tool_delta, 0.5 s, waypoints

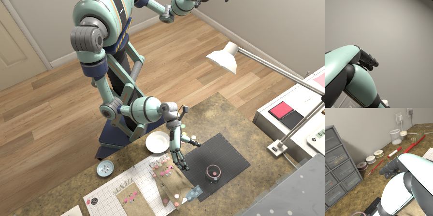R 45 865 402, 67 64 -38, -48 -2 -87, 96, tips 15 -12 123, 21 106 124, 4 106 125, -13 107 122. L 155 488 924, -15 -5 -99, -91 39 12, 96, tips 15 12 123, 21 -106 124, 4 -106 125, -13 -107 122. Camera 1044, -7 79 60, 100 9 0

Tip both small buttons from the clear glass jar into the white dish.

R479487553507501494488t500514503i500490502m500493500r500492500 L500500500500500500500
